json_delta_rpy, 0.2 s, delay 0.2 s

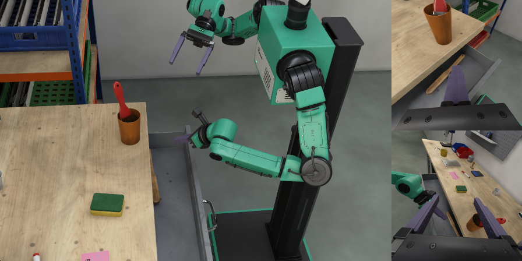R 377 -17 477, 47 76 -44, 88 -45 16, 80. L 400 50 220, 56 -55 -62, -68 -74 4, 0. Camera 540 1217 1323, -12 -73 -67, -99 12 5

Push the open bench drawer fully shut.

{"left": {"position": {"x": -33.3, "y": 17.0, "z": -28.8}, "rotation": {"roll": 1.3, "pitch": 1.5, "yaw": 3.6}}}
